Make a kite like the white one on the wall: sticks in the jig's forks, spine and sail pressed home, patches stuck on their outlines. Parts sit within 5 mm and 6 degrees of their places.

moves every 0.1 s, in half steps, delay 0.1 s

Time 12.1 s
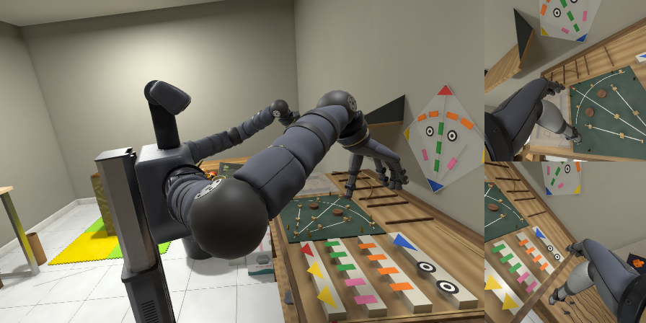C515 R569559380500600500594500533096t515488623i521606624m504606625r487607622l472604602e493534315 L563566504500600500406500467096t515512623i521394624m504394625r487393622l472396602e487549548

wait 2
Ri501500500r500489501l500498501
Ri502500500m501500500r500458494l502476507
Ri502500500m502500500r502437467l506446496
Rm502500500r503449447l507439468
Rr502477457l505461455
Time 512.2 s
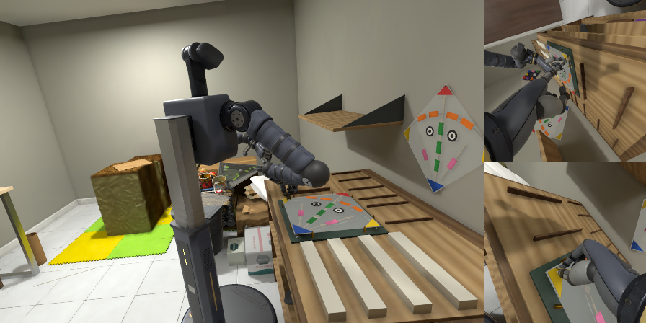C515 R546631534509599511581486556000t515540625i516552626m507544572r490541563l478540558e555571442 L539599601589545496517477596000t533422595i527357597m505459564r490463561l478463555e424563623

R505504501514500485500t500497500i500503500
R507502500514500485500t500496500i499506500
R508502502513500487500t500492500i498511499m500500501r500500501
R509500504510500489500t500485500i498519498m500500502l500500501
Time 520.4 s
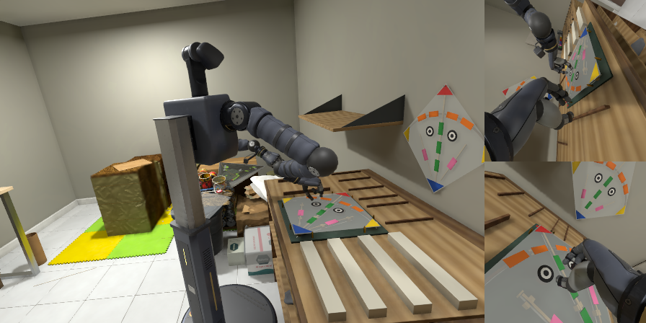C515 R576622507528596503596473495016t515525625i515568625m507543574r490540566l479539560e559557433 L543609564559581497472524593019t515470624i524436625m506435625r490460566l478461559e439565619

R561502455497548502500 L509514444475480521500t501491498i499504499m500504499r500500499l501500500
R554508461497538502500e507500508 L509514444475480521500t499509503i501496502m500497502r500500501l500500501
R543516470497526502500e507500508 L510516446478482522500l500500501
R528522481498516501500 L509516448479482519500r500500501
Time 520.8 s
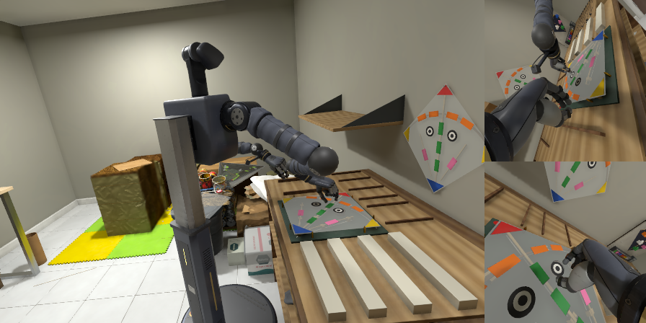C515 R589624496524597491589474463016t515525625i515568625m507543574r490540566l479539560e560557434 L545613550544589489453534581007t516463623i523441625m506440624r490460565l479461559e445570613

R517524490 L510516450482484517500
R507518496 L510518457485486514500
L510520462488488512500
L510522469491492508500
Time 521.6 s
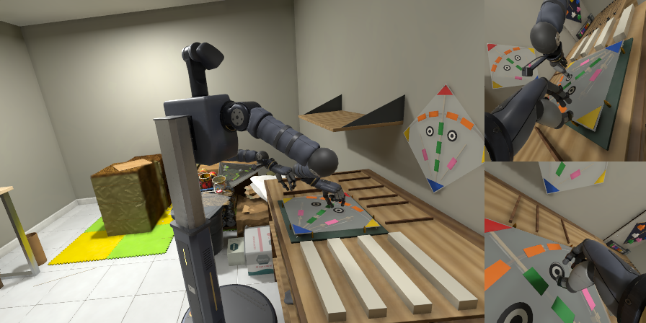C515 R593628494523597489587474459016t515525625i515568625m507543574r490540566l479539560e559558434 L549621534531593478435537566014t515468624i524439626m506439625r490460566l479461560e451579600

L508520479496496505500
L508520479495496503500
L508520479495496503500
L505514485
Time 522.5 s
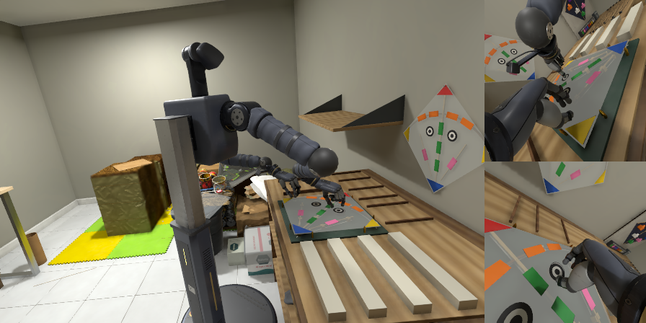C515 R593628494523597489588474459016t515525625i515568625m507543574r490540566l479539560e559558434 L551627528528593475431538562014t515468624i524439626m506439625r490460566l479461560e454582594

R500504500 L500516500
R500506500 L500518500
R500506500 L500514500
R500506500 L500512500
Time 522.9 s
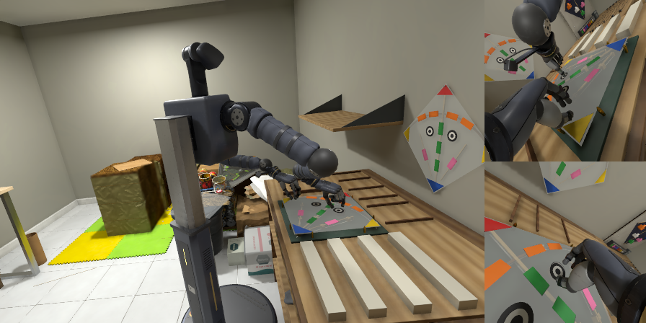C515 R593629494523597489588474459016t515525625i515568625m507543574r490540566l479539560e559559434 L551630528528593475431537562014t515468624i524439626m506439625r490460566l479461560e454582594

R500506500 L499508498
R500506500 L499510498
R500506500 L499512498
R500506500 L499512498t500502501
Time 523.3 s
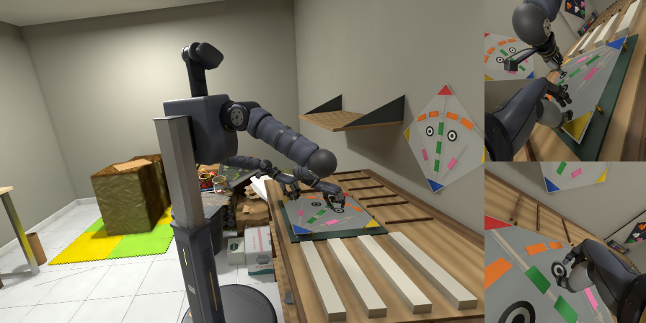C515 R593630494523597489587474459016t515525625i515568625m507543574r490540566l479539560e559559435 L551631528529593475431538562012t515466623i524439626m506439625r490460566l479461560e454582593

R502506499 Lt500503501
R503506498 L501512497t500504502
R505506497 Lt500505502
R507506496
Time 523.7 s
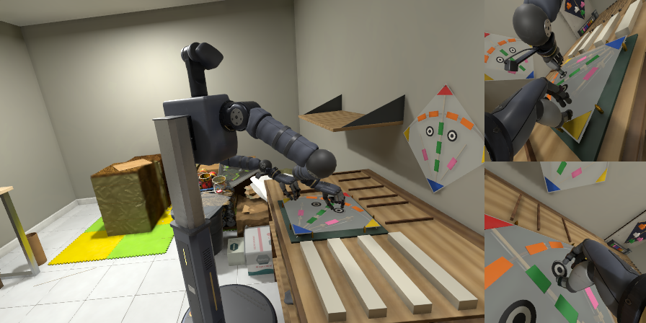C515 R593630494523597490588474459015t515526624i515568625m507543574r490540566l479539560e559560435 L551631528529593475431538562011t515465624i524439626m506439625r490460566l479461560e454582593

R509506495 Lt500506502
R509506495t501499500 Lt500507502
R509506495 Lt500508502
Rt501501500
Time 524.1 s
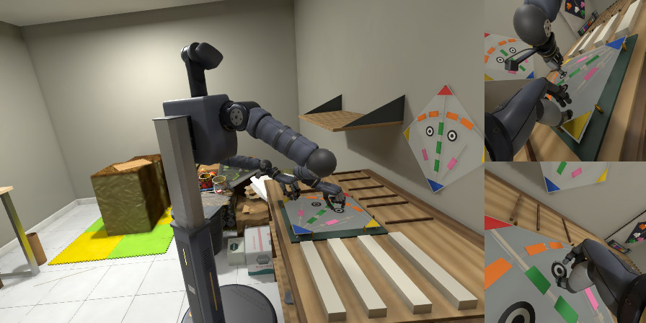C515 R593630494523597490588475459017t515524625i515568625m507543574r490540566l479539560e559559435 L551631528529593475431538562011t515465624i524439626m506439625r490460566l479461560e454582593

L502514499499500503500t501509502
Rt500503500
Lt501510502
hold
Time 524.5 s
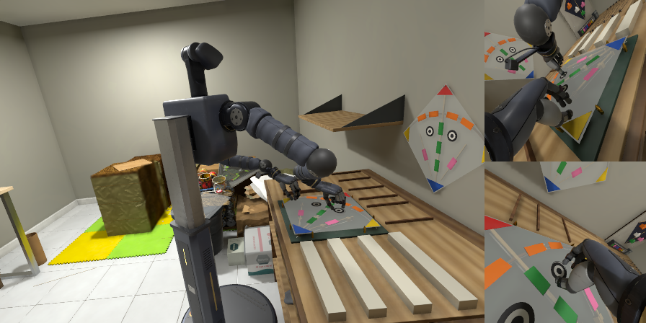C515 R593630493523597490588475459017t515524625i515568625m507543574r490540566l479539560e559559434 L551631528528593475431538562011t515465624i524439626m506439625r490460566l479461560e454582593

Rt500503499 Lt501511501
R504504500
R504502500 Lt501511502
R504500500t500501500
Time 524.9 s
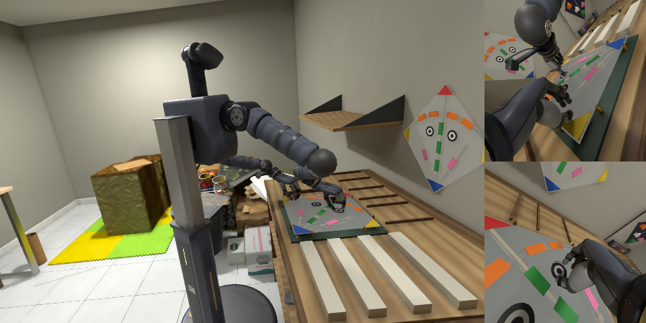C515 R594630493523597490588475459015t515526624i515568625m507543574r490540566l479539560e559559434 L551631528528593475431538562012t515466623i524439626m506439625r490460566l479461560e454582593

R505498497 Lt501511502
hold
Lt500511502
R506500499
Lt500512503
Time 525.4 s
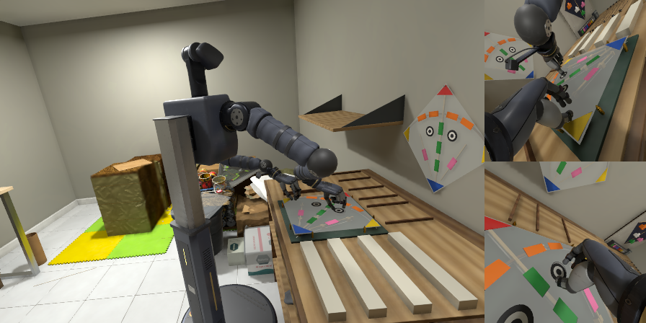C515 R594630493523597489588475459017t515524625i515568625m507543574r490540566l479539560e559559434 L552631528528593475431538562013t515467623i524439626m506439625r490460566l479461560e454582593

Rt500504499
Rt500505499
Rt500506499
hold
Rt500507499
hold
Rt500508499 Lt500513503
R506500499
hold
R507500496t500509498
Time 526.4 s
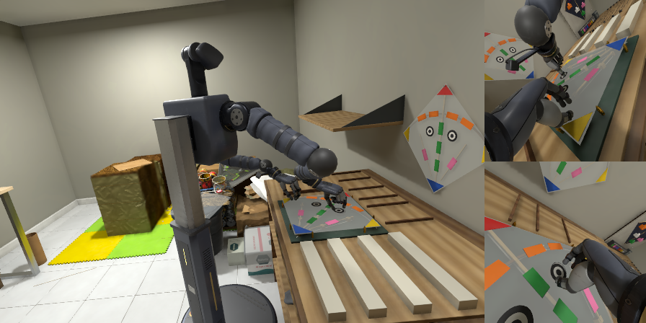C515 R594630493523597490588475459018t515523625i515568625m507543574r490540566l479539560e559558434 L552630528528593475431538562013t515467625i524439626m506439625r490460566l479461560e454582593

R507502496
R508502498
R508502498t500511498 Lt500514502
Lt500514501
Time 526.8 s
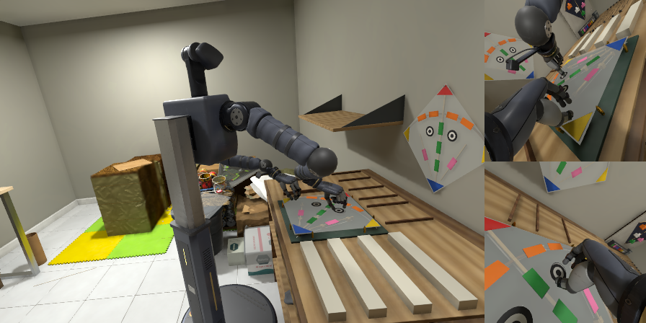C515 R594630493523597490588475459018t515523625i515568625m507543574r490540566l479539560e559558434 L552630528528593475431538562013t515467625i524439626m506439625r490460566l479461560e454582593

Rt500512498
Lt501515501
Rt500513497
hold
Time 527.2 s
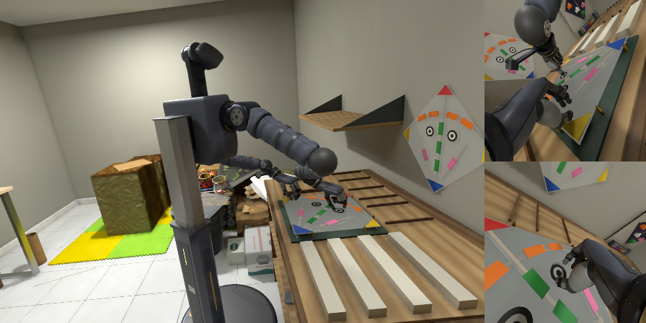C515 R595630493523597490588475459018t515523625i515568625m507543574r490540566l479539560e559558434 L552630528528592475431538562013t515467624i524439626m506439625r490460566l479461560e454582593

Rt500514497
L497516499
Rt500515497 L498518501t501514503
R509502495 Lt501514503
R510502494t501515496 L496520500
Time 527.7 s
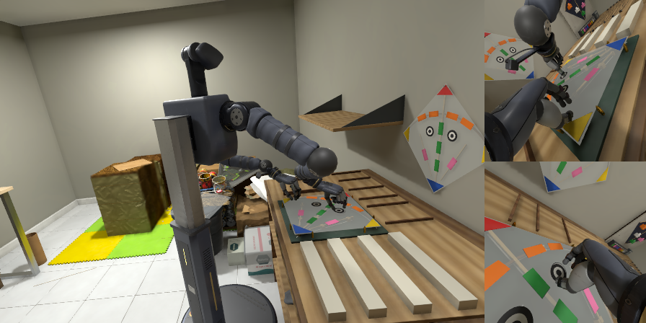C515 R594630493523597490588475459017t515523625i515568625m507543574r490540566l479539560e559558434 L552630528528592475431538562013t515467624i524439626m506439625r490460566l479461560e454582593

hold
R513502495t501516496 L496520500501500502500
hold
R513502495t501517496 Lt501516503
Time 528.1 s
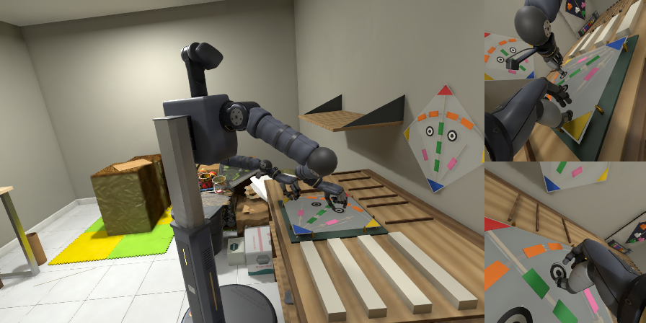C515 R595630493522597490588475459018t515522625i515568625m507543574r490540566l479539560e559558434 L551631528529592475431538562012t515466624i524439626m506439625r490460566l479461560e454582593

Rt501518496
hold
Rt501519495
Rt501520495 Lt501517503
hold
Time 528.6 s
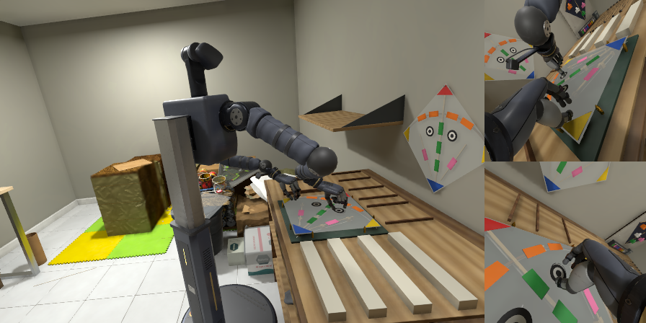C515 R595630493522597490588476459019t515522625i515568625m507543574r490540566l479539560e559558434 L551631528529592475431538562012t515466624i524439626m506439625r490460566l479461560e454582593

Rt501521495
hold
R510502497t501522494 Lt502518503
R508502498
R505500497t501523494
R505500497 L500520500
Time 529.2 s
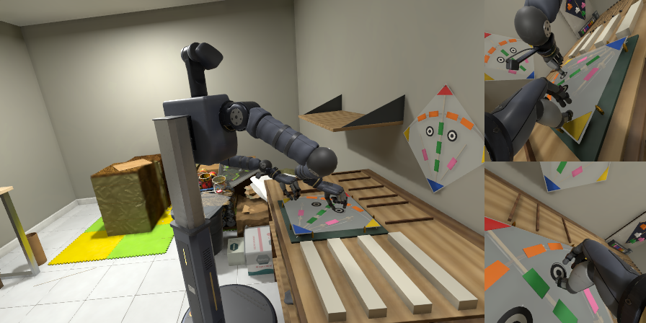C515 R594630493522597490588476459017t515524624i515568625m507543574r490540566l479539560e559558434 L551631528529592475431539561012t515466624i524439626m506439625r490460566l479461560e454582593

R506500499
R508500498
L497520499
R510500494t501516495
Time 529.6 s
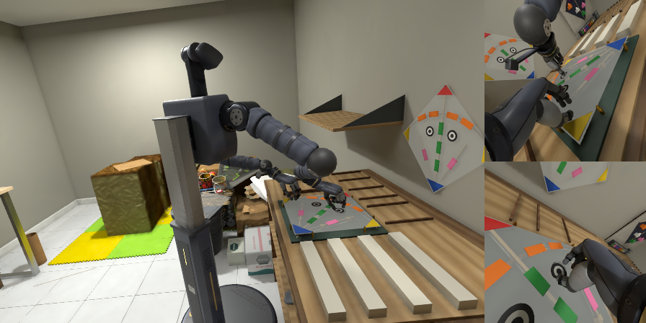C515 R594630493523597490588475459012t515529624i515568625m507543574r490540566l479539560e559558434 L552630528529592475431538562013t516467624i524439626m506439625r490460566l479461560e454582593

hold
R510502494t501513496
Lt501518503
Rt500512496
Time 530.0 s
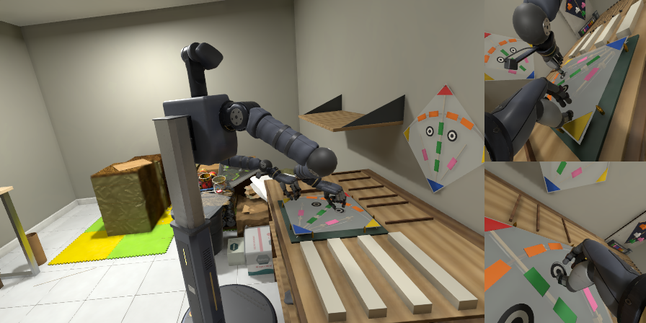C515 R594629493522597490588475459011t516530624i515568625m507543574r490540566l479539560e559558434 L552630528529592475431538562013t516467624i524439626m506439625r490460566l479461560e454582593

Rt500511497 L497520499
Rt500510497
hold
R507502496t499509497 Lt500517503
R507500496t499509498
R505498497t499506498
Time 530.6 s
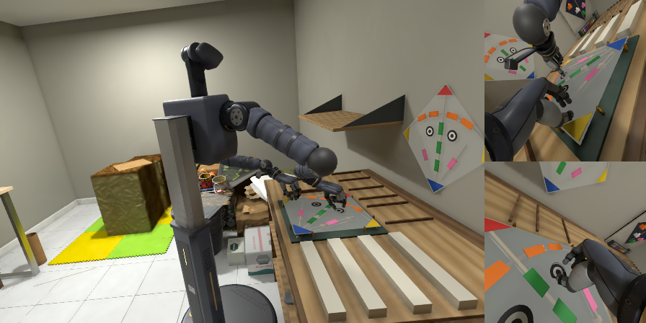C515 R594629493523597490588475459010t516531623i515568625m507543574r490540566l479539560e559558434 L552630528529592475431538561014t515468625i524439626m506439625r490460566l479461560e454582593

R503498498t499505499
R503498498t499505499 Lt500517501
Rt499504499
R503500498t498503499
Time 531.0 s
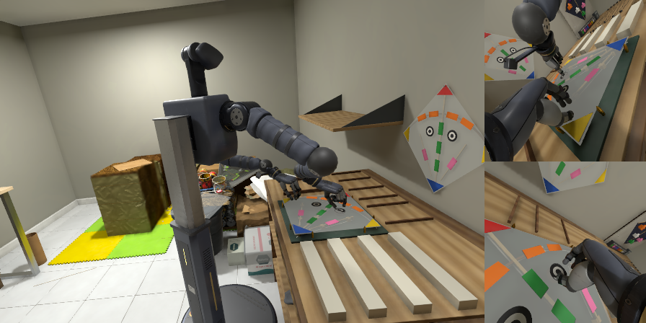C515 R594628493523597490587475459011t516530624i515568625m507543574r490540566l479539560e559558434 L552630528529592475431538562014t515468625i524439626m506439625r490460566l479461560e454582593

Rt498502499
R502502499t498501500 Lt500516502
hold
Rt498500500
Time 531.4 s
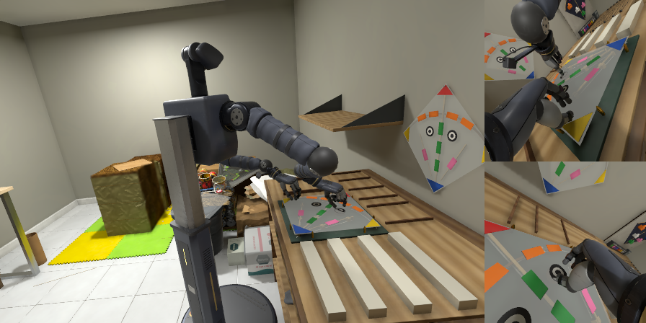C515 R594628493523597489587474459012t516529624i515568625m507543574r490540566l479539560e559558434 L552630528529592475431538562014t515468624i524439626m506439625r490460566l479461560e454582593

Lt500515503
Rt498500500
R500504500t498499500
R500508500
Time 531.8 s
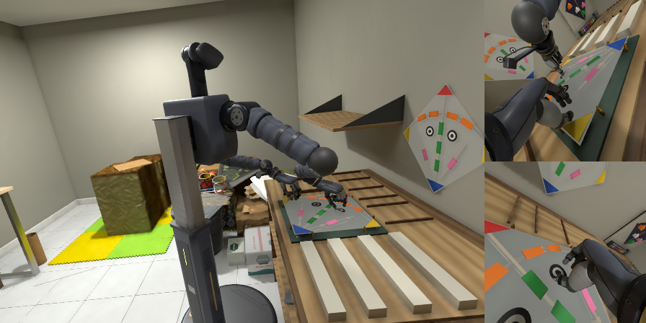C515 R594628493523597489587474459013t515528624i515568625m507543574r490540566l479539560e559558434 L552630528529592475431538562014t515468624i524439626m506439625r490460566l479461560e454582593

R502508499t498498500 Lt500515502
R502508499t498498500 Lt500514502
R503508501t498498500
R501508502
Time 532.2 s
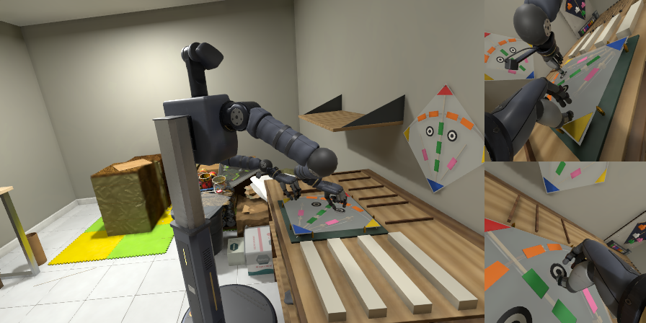C515 R594629493523597489587474459014t515527624i515568625m507543574r490540566l479539560e559558434 L552630528528592475431538562014t515468624i524439626m506439625r490460566l479461560e454582593

Rt499498500
hold
hold
hold
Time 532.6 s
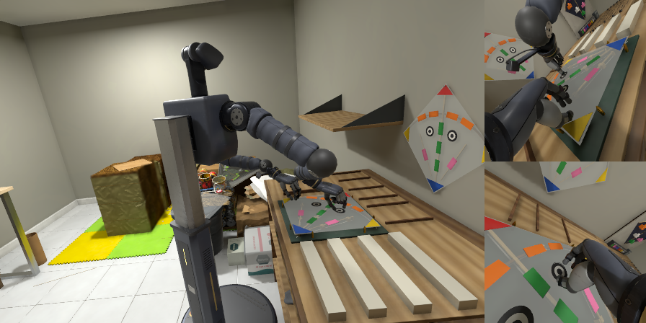C515 R594630493523597489587474459014t514526624i515568625m507543574r490540566l479539560e559559434 L552630528528592475431538562014t515468624i524439626m506439625r490460566l479461560e454582593

Rt500497501 Lt500514502
R503502501
hold
Rt501497500
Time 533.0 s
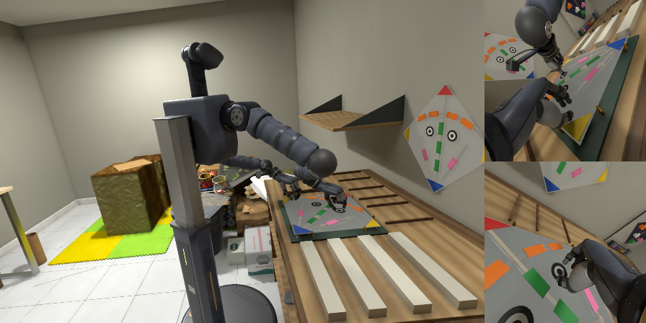C515 R594630493523597489587474459015t514526624i515568625m507543574r490540566l479539560e559559434 L552630528528592475431538562014t515468624i524439626m506439625r490460566l479461560e454582593

Lt500513503
hold
R503502501t501497501
Lt500513502
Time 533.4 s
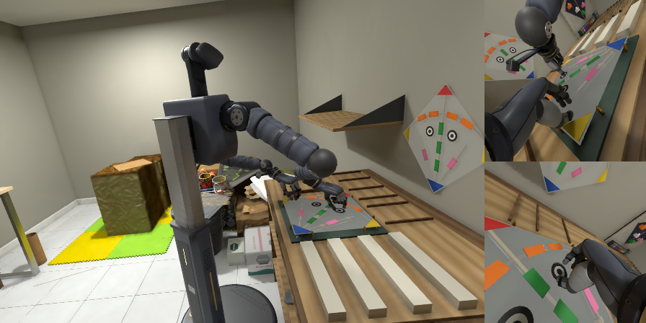C515 R594630493523597489587474459015t514526624i515568625m507543574r490540566l479539560e559559434 L552630528528592475431538562013t515467624i524439626m506439625r490460566l479461560e454582593

Rt502497501
R504502500
hold
R504502500t502497501
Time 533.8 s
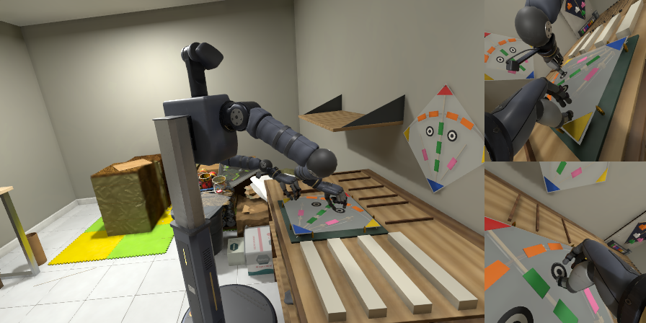C515 R595630493523597489588474459015t514525624i515568625m507543574r490540566l479539560e559559434 L552630528528593475431538562013t515467624i524439626m506439625r490460566l479461560e454582593

hold
Lt500514502
Rt503498500
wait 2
R501504502t503499500
R499502503
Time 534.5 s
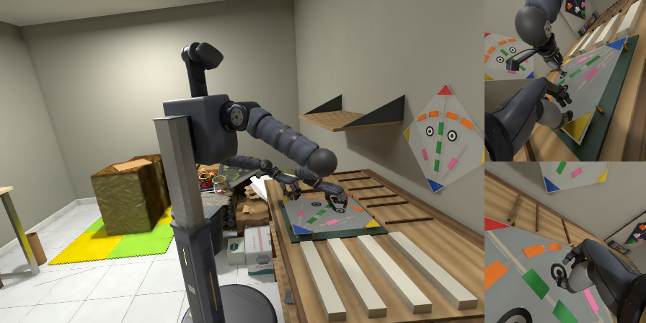C515 R595630493523597489588474459017t515524624i515568625m507543574r490540566l479539560e559559434 L552630528528592475431538562013t515467624i524439626m506439625r490460566l479461560e454582593

R498502504
R496502505
R494500506
R492500507500500500500 Lt500513503
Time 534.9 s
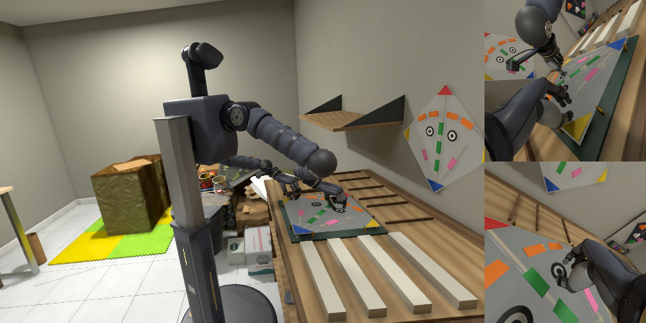C515 R594630493523597489587474459014t515527624i515568625m507543574r490540566l479539560e559559434 L552630528528593475431538562014t515468624i524439626m506439625r490460566l479461560e454582593

hold
Rt499500500 Lt500513503
Rt498501500
hold
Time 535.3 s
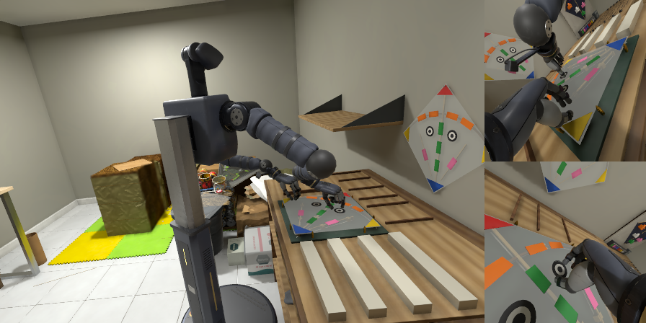C515 R593630494524597489587474459017t517524624i515568625m507543574r490540566l479539560e558560435 L552630528528592475431538562013t515467624i524439626m506439625r490460566l479461560e454582593

hold
hold
R504494500
R510488497 Lt500514502
R520492491
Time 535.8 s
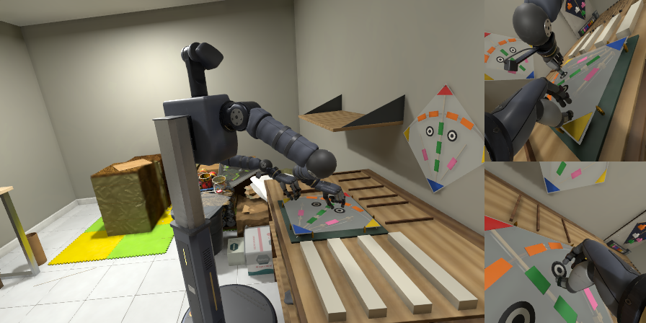C515 R593629494524597489587474459016t515525624i515568625m507543574r490540566l479539560e559560435 L552630528528592475431538562013t515467625i524439626m506439625r490460566l479461560e454582593

R527500487
R530502484
R531502486
R520510491
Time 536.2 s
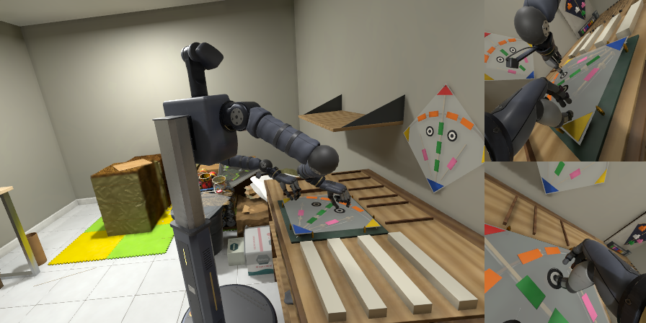C515 R598628491524597489587474459016t515525624i515568625m507543574r490540566l479539560e560556433 L552630528528592475431538562013t515467624i524439626m506439625r490460566l479461560e454582593

R507520496e502502503
R502516499
R498506504
R478500513 Lt500515502
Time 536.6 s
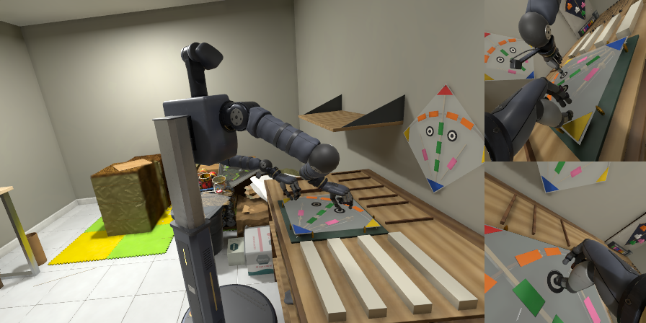C515 R600630490524597489587474459015t515526624i515568625m507543574r490540566l479539560e561555433 L552630528529592475431538562013t515467624i524439626m506439625r490460566l479461560e454582593

R458492523 Lt500515501
R477492511
R507498496
R517508493
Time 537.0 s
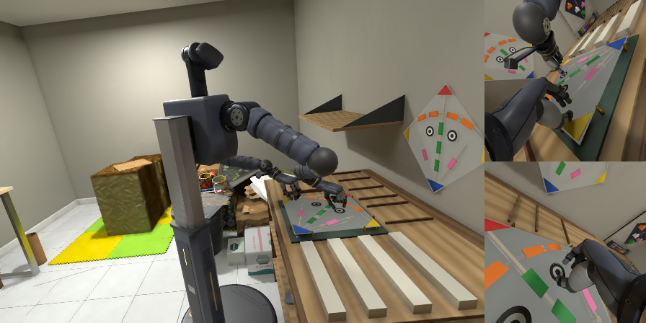C515 R595629492524597489587474459015t515525624i515568625m507543574r490540566l479539560e560557434 L552631528528592475431538562013t515467623i524439626m506439625r490460566l479461560e454582593

R508514498 Lt500514503
R502512499 Lt500513503
R498506501
R491498505
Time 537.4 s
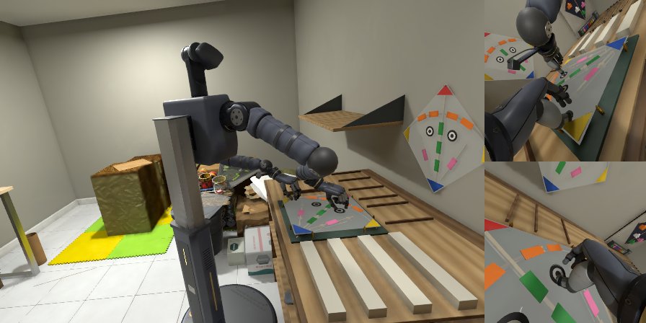C515 R596630492524597489587474459014t515526624i515568625m507543574r490540566l479539560e559558434 L552631528529592475431538562013t515467623i524439626m506439625r490460566l479461560e454582593

R486492508
R501492490 Lt500513503
R519498473
R518508475 Lt500513503
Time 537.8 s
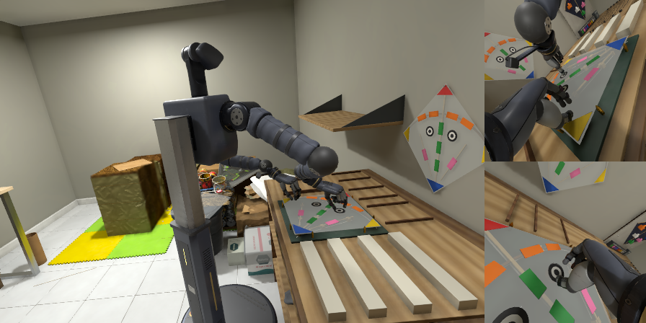C515 R596629490524597489587474459015t515525624i515568625m507543574r490540566l479539560e560555432 L552631528528592475431538562013t515467623i524439626m506439625r490460566l479461560e454582593

R508516490
hold
R500506504 Lt501512503
R491498517
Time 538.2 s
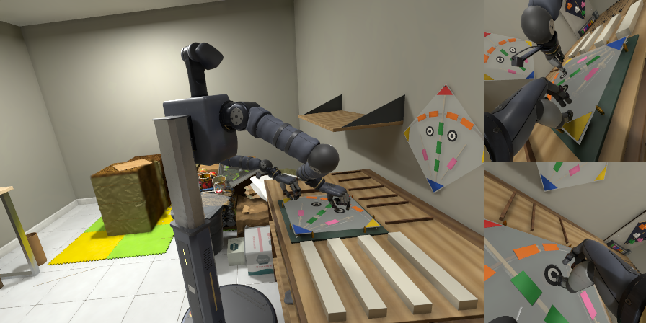C515 R596630489524597489587474459014t515526624i515568625m507543574r490540566l479539560e560555432 L552631528529592475431538562013t515467624i524439626m506439625r490460566l479461560e454582593

R485492525
R505492497 Lt501513503
R529498462
R529508462
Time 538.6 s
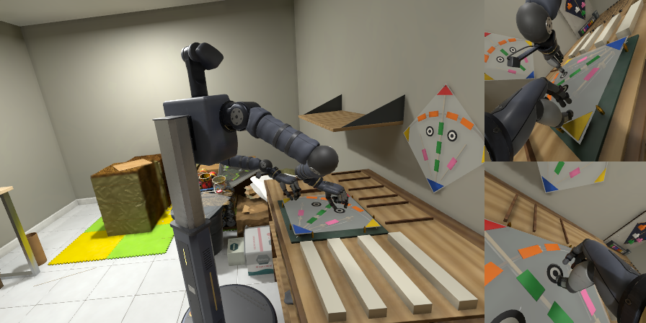C515 R596629489524597489587474459015t515525624i515568625m507543574r490540566l479539560e559556433 L552630528528592475431538562012t516466624i524439626m506439625r490460566l479461560e454582593

R513516483 Lt500514502
Lt500514502
R497506506
R484498528e499522514
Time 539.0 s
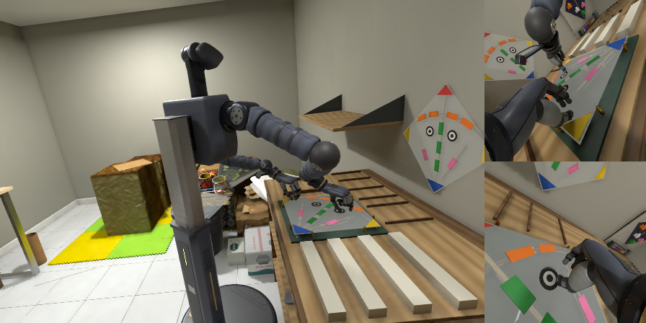C515 R598630486524597489587474459014t515527624i515568625m507543574r490540566l479539560e560553431 L552630528529592475431538562013t515467625i524439626m506439625r490460566l479461560e454582593

R475492545
R508492514 Lt500514502
R544500472
R544508465
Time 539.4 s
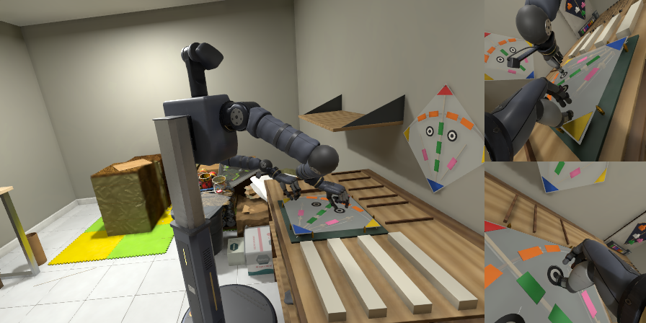C515 R599629488524597489587474459015t515525624i515568625m507543574r490540566l479539560e561553432 L552630528528592475431538562013t515466624i524439626m506439625r490460566l479461560e454582593

R520514486 Lt499515502
R503512498
hold
R503506501
